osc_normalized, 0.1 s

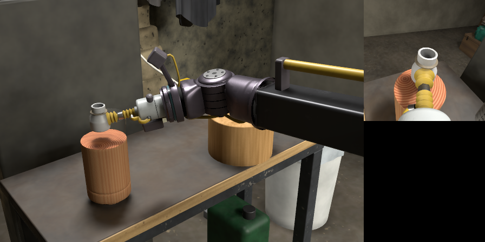R 998 245 159, 50 85 -17, 83 -41 38, 0. Camera 395 557 463, 71 -56 -42, -62 -78 -2

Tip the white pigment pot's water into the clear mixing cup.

[0.000, 0.000, 0.000, 0.000, 0.000, 0.000, 1.00]
